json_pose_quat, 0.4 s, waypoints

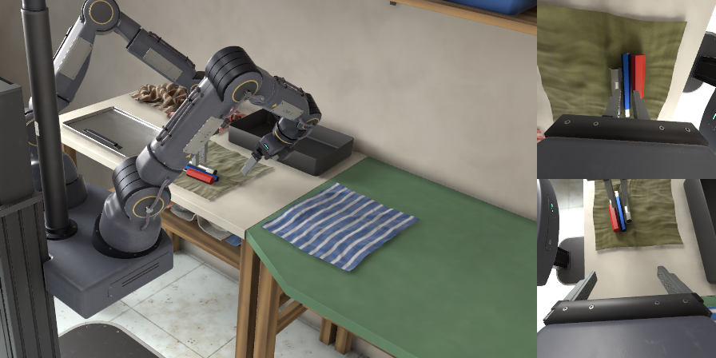R 446 -231 120, 0 54 -84, 100 0 0, 110. L 438 -12 48, 0 0 -100, -100 0 0, 21. Base. Camera -753 -1172 919, 70 53 -49, 63 -77 7
{"right": {"position": [0.446, -0.231, 0.120], "rotation": [0.200, -0.679, -0.677, -0.202], "gripper": 0.110}, "left": {"position": [0.438, -0.012, 0.048], "rotation": [0.001, 0.706, -0.708, 0.002], "gripper": 0.021}, "base": [0.000, 0.000, 0.000]}

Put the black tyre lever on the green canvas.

{"right": {"rotation": [0.199, -0.680, -0.677, -0.201]}, "left": {"position": [0.427, 0.055, 0.074], "rotation": [0.001, 0.706, -0.708, 0.001], "gripper": 0.027}}
